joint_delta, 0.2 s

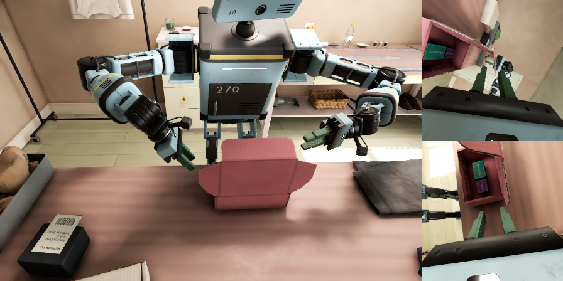R joints 123 56 -97 100 -59 68 -53, 507 -205 196, -3 55 -84, 100 2 -3, 32. L joints 97 67 -80 115 -25 27 23, 496 143 252, 27 -95 -18, 22 -12 97, 27. Torso joints 421. Base. Camera 1044 -178 687, -79 5 -61, 5 100 1

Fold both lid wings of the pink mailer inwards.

R494459515418522532465500 L506476523441463616410500 B500500500
